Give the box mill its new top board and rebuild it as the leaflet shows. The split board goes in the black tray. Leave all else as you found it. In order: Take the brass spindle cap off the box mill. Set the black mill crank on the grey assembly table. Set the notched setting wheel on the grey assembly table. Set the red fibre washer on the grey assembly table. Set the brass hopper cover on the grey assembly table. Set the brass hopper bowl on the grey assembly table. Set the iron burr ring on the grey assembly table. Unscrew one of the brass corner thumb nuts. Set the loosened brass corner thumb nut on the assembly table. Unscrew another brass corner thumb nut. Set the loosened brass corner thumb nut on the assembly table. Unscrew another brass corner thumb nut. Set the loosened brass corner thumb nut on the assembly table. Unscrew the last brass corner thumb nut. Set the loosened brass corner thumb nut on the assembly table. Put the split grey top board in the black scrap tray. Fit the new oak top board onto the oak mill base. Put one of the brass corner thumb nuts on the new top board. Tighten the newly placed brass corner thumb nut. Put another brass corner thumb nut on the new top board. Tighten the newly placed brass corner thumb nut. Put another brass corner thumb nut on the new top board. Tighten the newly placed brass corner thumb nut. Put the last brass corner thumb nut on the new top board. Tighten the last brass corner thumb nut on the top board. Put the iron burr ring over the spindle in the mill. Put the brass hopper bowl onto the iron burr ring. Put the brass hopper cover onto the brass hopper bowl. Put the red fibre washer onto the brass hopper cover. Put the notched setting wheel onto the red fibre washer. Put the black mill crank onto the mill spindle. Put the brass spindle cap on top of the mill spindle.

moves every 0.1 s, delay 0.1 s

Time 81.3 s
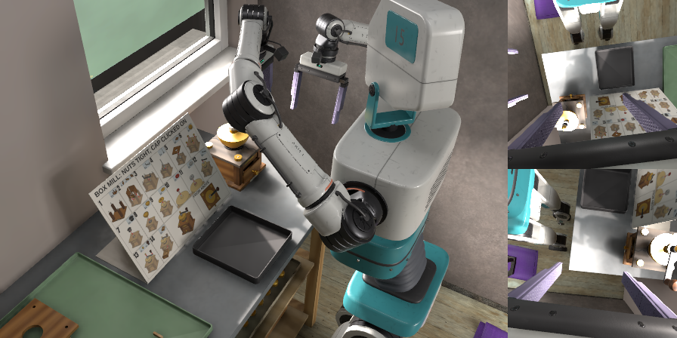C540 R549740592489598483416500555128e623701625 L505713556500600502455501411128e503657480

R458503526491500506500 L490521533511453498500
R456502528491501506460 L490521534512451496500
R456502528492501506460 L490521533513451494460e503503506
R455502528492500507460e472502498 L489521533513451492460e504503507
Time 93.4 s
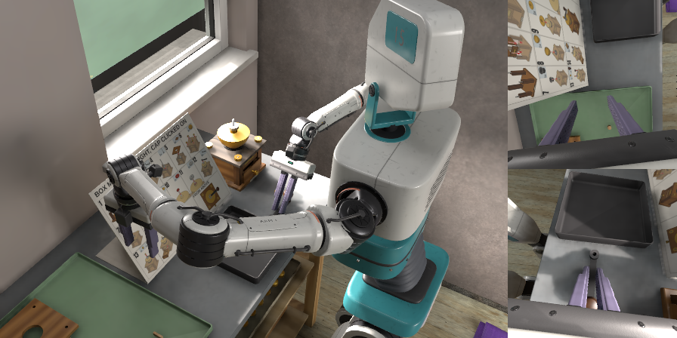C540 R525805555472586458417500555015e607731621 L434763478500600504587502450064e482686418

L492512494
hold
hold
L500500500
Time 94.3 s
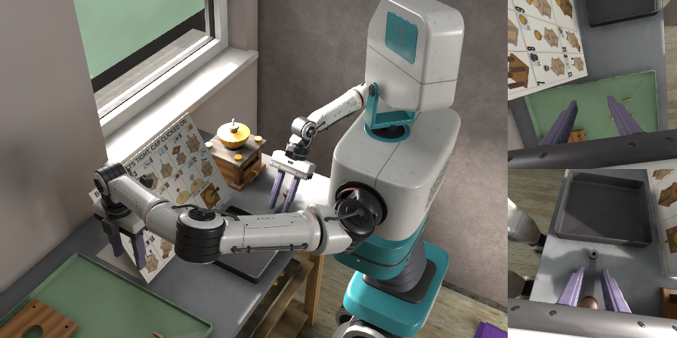C540 R525804555472586458417500555036e607731621 L430767474500600500584500445064e481687421

R502463522505504494500 L521472487e511499474
R503463530506504494500 L525473485
R502464536506504493500 L522478486
R502466540506505493500 L517484490
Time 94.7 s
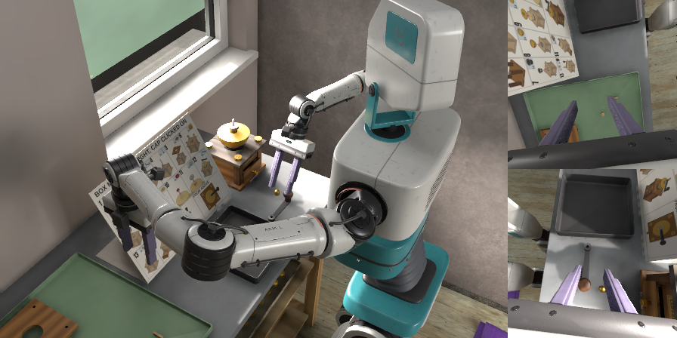C540 R526789566478592467420503560047e607723623 L439755468500600500584500445064e485686411

R503468541506505494500 L509493495
R503469541507504494500
R503469542507504494500 L500500500
R503470541506505494500 L500500500
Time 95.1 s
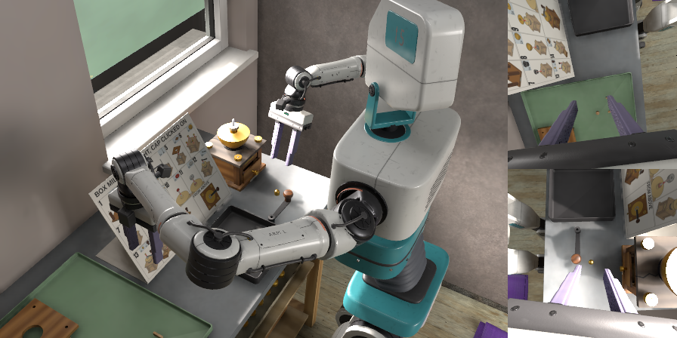C540 R527775584485596477425504566047e608715624 L442752467500600500584500445064e488686407

R503470541506505494500e497481501
R503469542507504494500
R503469542508504495500
R503469541507505495500
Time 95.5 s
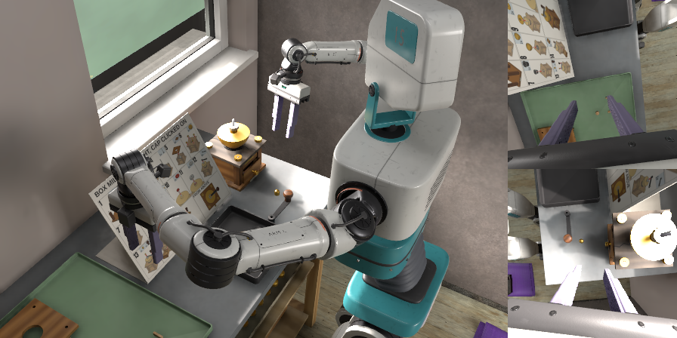C540 R529763600491598485430504571047e607707625 L442752467500600500584500445064e488686407

R503469541507505495500
R502471539507504495500
R502477532506504496500
R502483523505503497500
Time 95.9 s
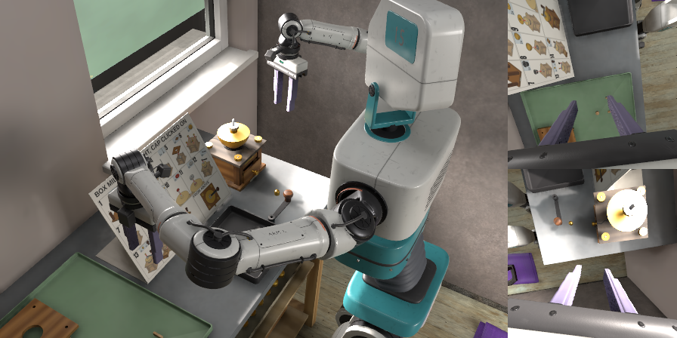C540 R530748619498600496435502576047e604701624 L442752467500600500584500445064e488686407

R501491512
R500497504
hold
hold
B500500501
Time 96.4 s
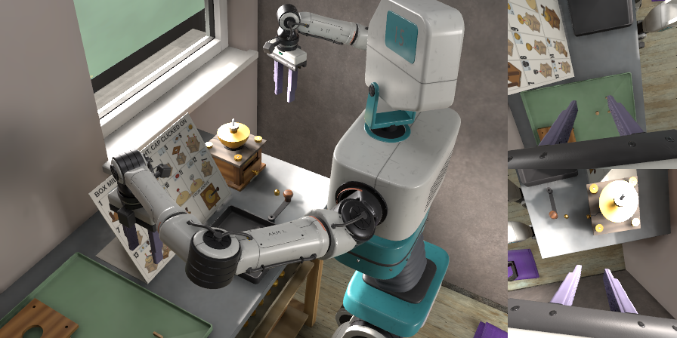C540 R530745624500600500437500578047e602699624 L442752467500600500584500445064e488686407

B499500510
B496500526
R499500498 L500500498 B494500543
B492500556
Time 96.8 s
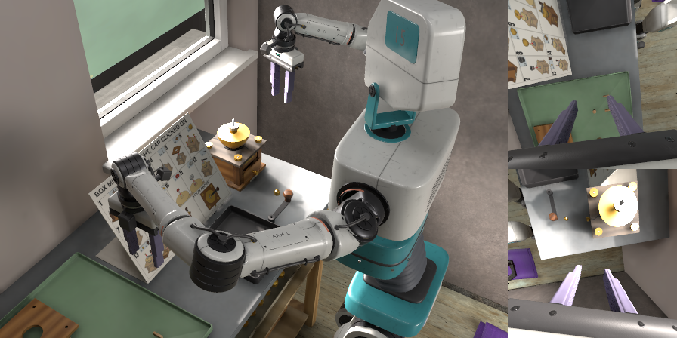C540 R526745621500600500434500575047e598699624 L443752461500600500585500448064e491686403

L500500498 B492499563
R500500500 B492499563
B493500556
B494500544
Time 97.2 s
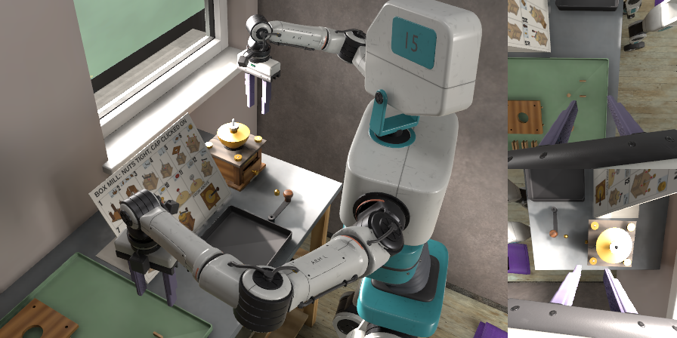C540 R507745605500600500422500562047e577699621 L454752432500600500593500464064e512686384

L500500501 B496500528
L500500502
R501501502 L499500503
hold
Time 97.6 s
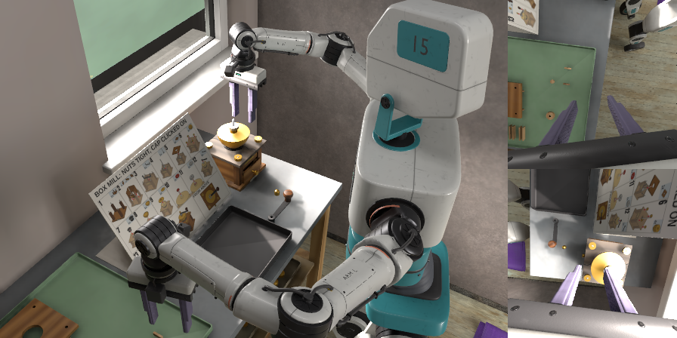C540 R498745595500600500416500555047e566699617 L462752419500600500596500473064e524686376

L500500500
hold
hold
hold
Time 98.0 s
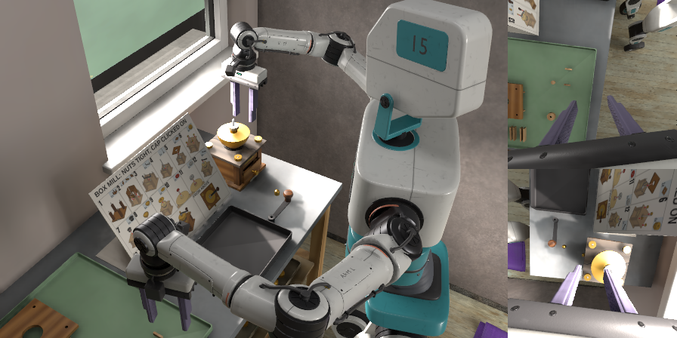C540 R499745596500600500416500555047e567699618 L461752420500600500596500473064e523686376

R490504511
R480508521
R478513523
R482515519
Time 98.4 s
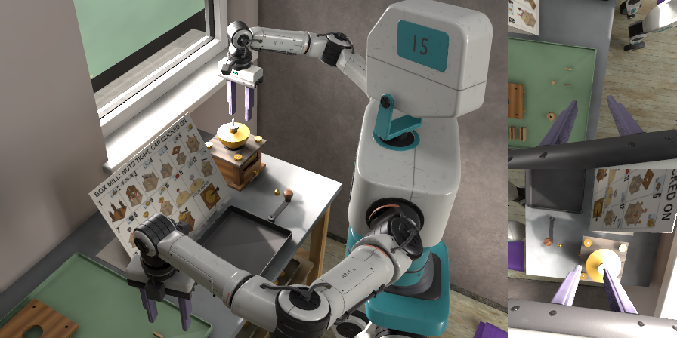C540 R495746600500600500417500555047e565699617 L462752420500600500596500473064e523686376

R490510511
hold
R499500501
hold
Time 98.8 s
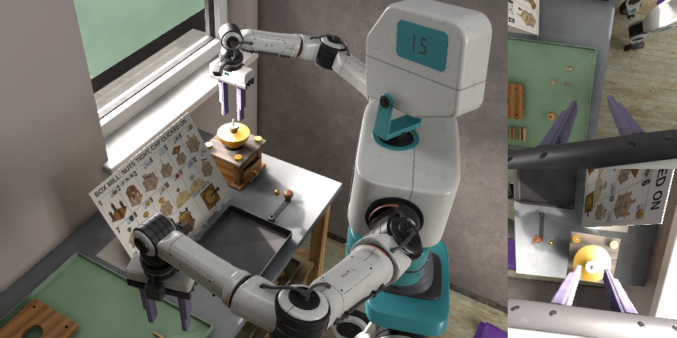C540 R490751605500600499416501555047e562700615 L461752420500600500596500473064e523686376

R500500500
hold
R500502500
R501512500
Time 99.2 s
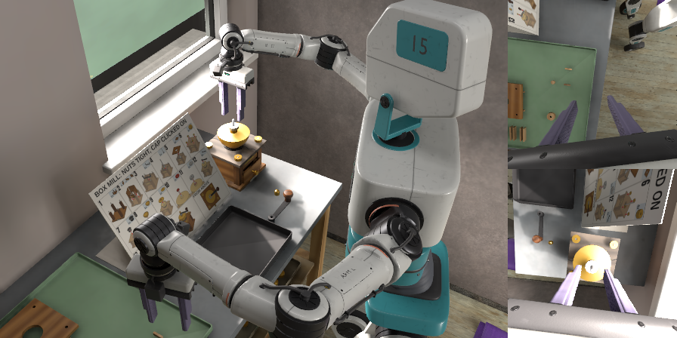C540 R490751605500600500416500555047e562700615 L461752420500600500596500473064e523686376

R501523500
R501525500
R500519499
R500510499
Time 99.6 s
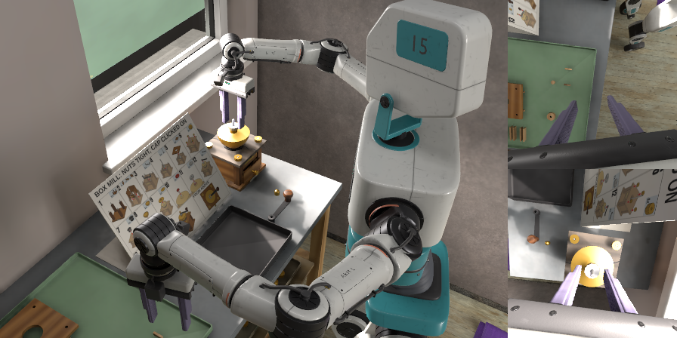C540 R490759605500600500416500555047e563704616 L461752420500600500596500473064e523686376

R500503500
hold
R500500500500500500460
R500500500500500500460
R500500500500500500460
hold
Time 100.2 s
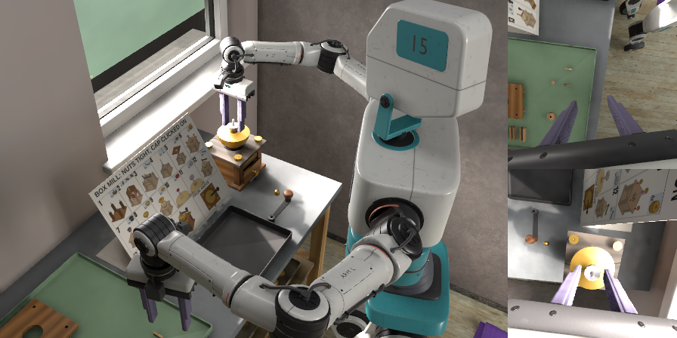C540 R490761605500600500416500555047e563705616 L461752420500600500596500473064e523686376

R500500500500500500460
R500500500500500500490
R500500500500500500490
R500500500500500500490
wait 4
R500491500
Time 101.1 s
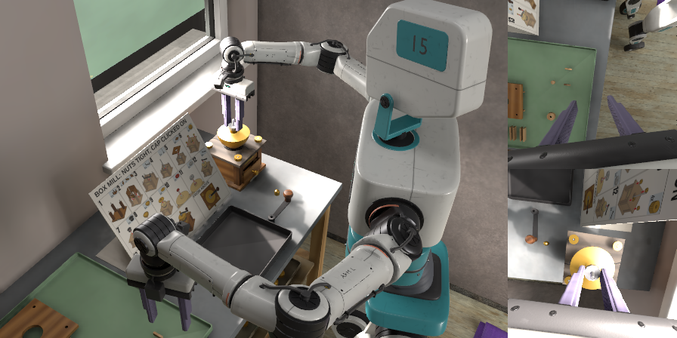C540 R490761605500600500416500555033e563705616 L461752420500600500596500473064e523686376

R500482500
R500475499
R503475498
R517485491
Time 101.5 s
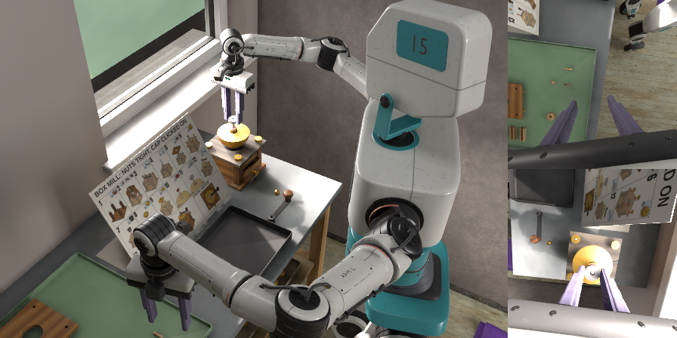C540 R490753605500600500416500555033e563702616 L461752420500600500596500473064e523686376

R532499483
R541512479
R544519477
R544522476
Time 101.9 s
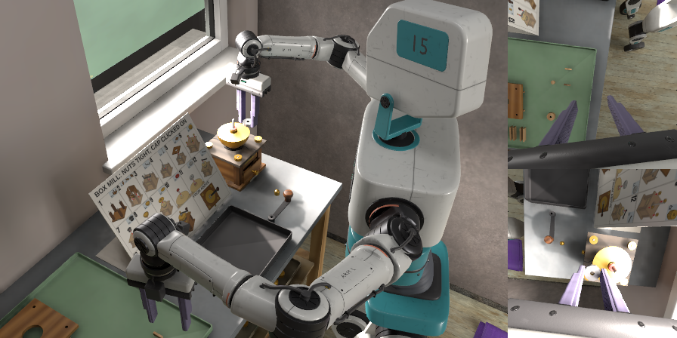C540 R504754598499600501416499555033e572703620 L462752420500600500596500473064e523686376

R544523475
R544524476e529504509
R543525477
R540529478
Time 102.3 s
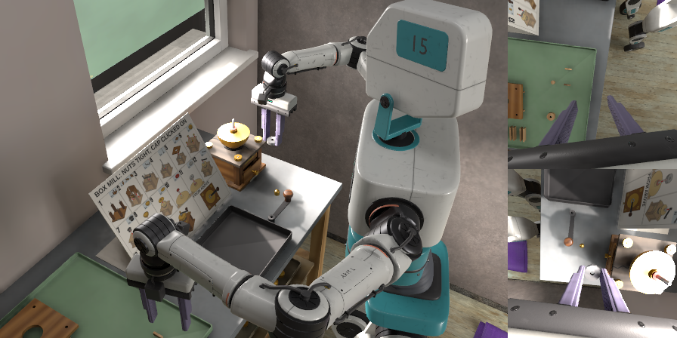C540 R522764587499600501416499555033e585706625 L461752420500600500596500473064e523686376

R536535480
R530541484
R523546487
R515550491
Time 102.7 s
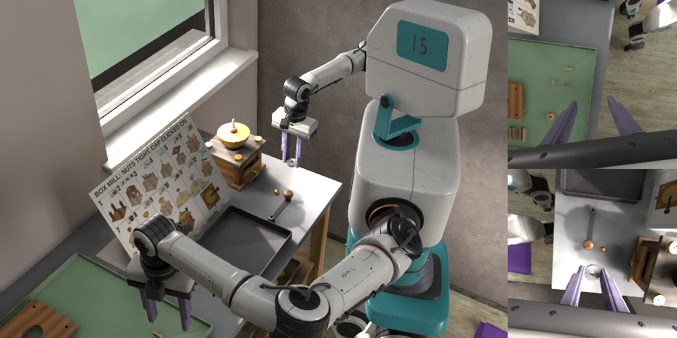C540 R537780579500600500417500555033e595709626 L461752420500600500596500473064e523686376

R509550495
R504543498500500500500
R501534500
R499524500
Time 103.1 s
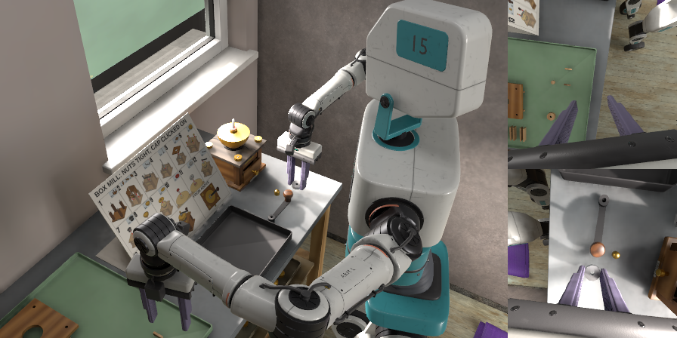C540 R540800577500600500416500555033e595715626 L461752420500600500596500473064e523686376

R500516500500500500515e496503499
R500508500e497499500
hold
hold
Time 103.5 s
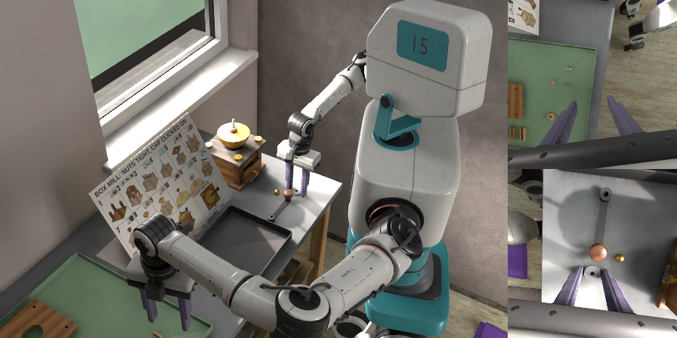C540 R540806577500600500416500555048e594717625 L461752420500600500596500473064e523686376

hold
hold
R500483500
R499466501
R497455502
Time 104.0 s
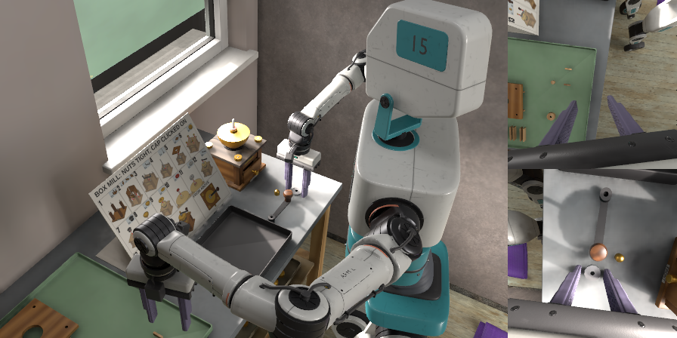C540 R540803577500600500417500555048e594716626 L461752420500600500596500473064e523686376

R494451503500500500488
R488451506
R482453509
R476457513
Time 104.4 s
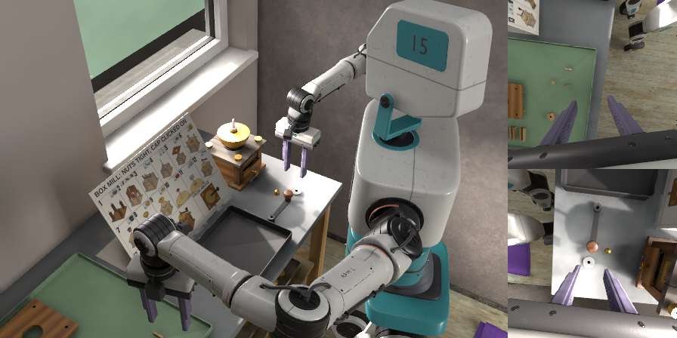C540 R537783579500600500417500555048e596711626 L461752420500600500596500473064e523686376

R470462516
R465467519e477490497
R462470520e475490496
R461472521e474490493
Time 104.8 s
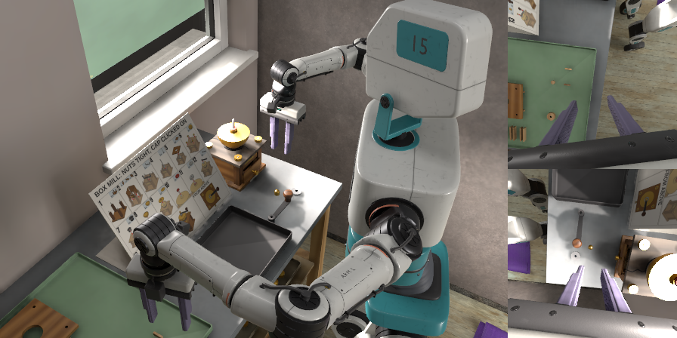C540 R525766586500600500417500555036e588707625 L461752420500600500596500473064e523686376

R461474522
R461474522
R460475522
R459479522
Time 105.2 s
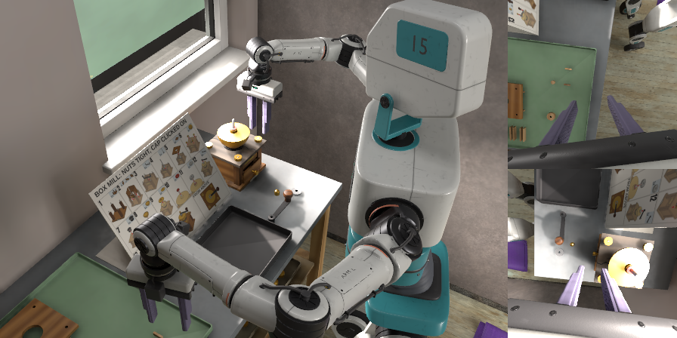C540 R508754595501600499417501555036e576703622 L461752420500600500596500473064e523686376

R460485521
R469498517
R481510511
R491511506
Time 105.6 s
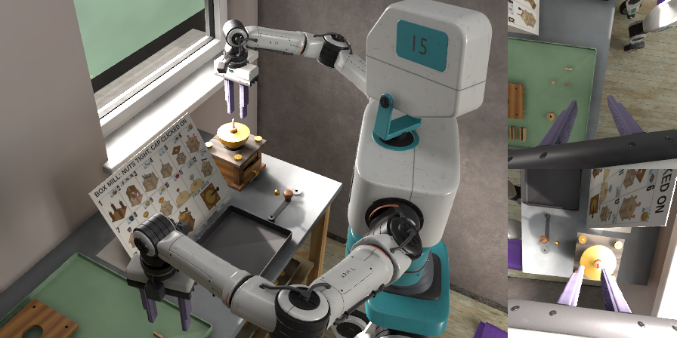C540 R492748604501600499417501555036e563700616 L461752419500600500596500473064e523686376

R497505502
hold
hold
R500510501
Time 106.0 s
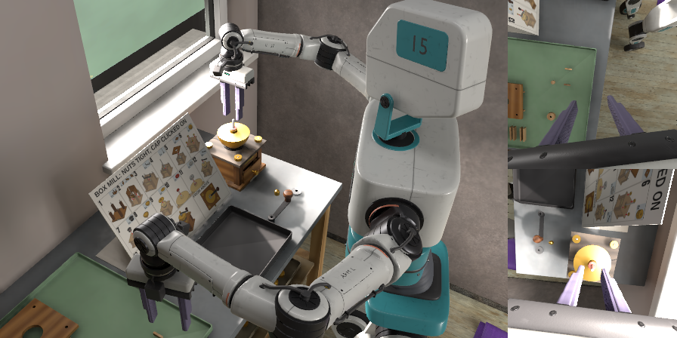C540 R490750605500600500417500555036e562701615 L461752420500600500596500473064e523686376

R500519500
R500522500
R500519500
R500516500
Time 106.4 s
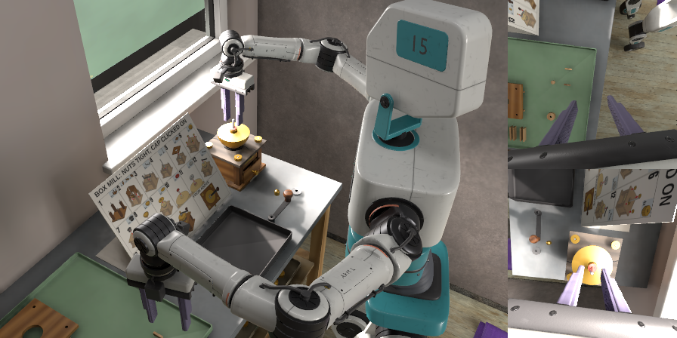C540 R490757605500600500417500555036e563703616 L461752420500600500596500473064e523686376

R500512500
R500507500
hold
hold
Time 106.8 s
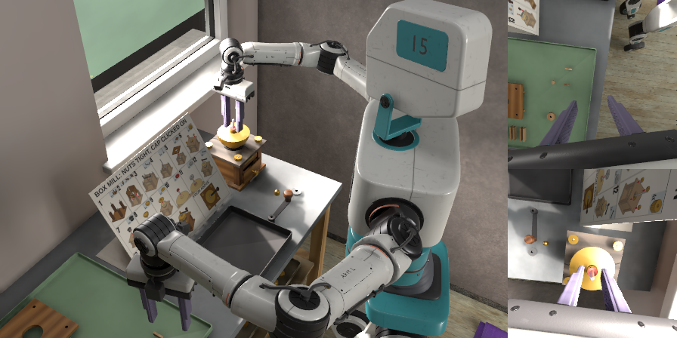C540 R490762605500600500417500555036e563705616 L461752420500600500596500473064e523686376

R500500500500500500464
hold
hold
hold
hold
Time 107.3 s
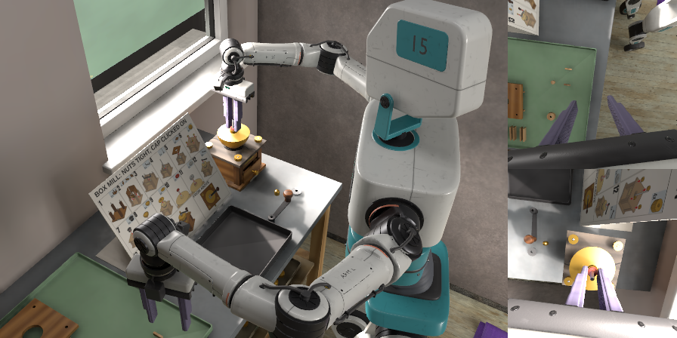C540 R490762605500600500417500555020e563705616 L461752420500600500596500473064e523686376

hold
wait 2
R500490500
R500480500
R500473500
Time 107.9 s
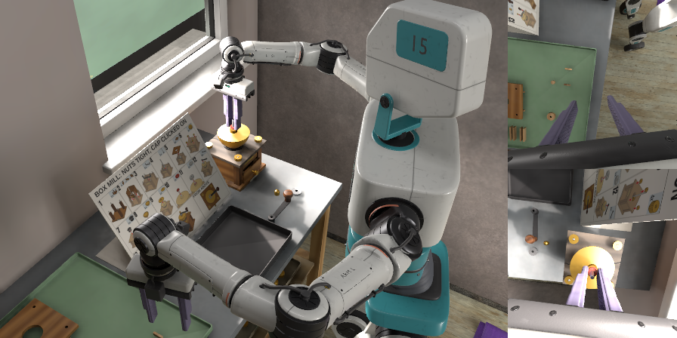C540 R490761605500600500417500555019e563705616 L461752420500600500596500473064e523686376

R503473497500502500500
R514483486500511500500
R527496475500521500500
R535508469500524500500
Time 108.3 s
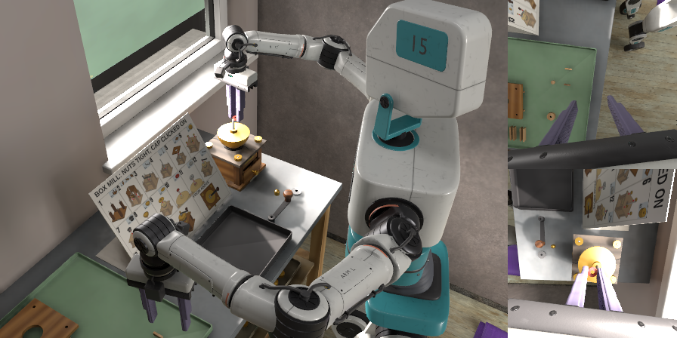C540 R494751601500600501423499564019e564701616 L461752420500600500596500473064e523686376

R537515466499524499500
R537519465499524499500e520505509
R536520464499523499500e518505508
R537519465499522500500e515506506
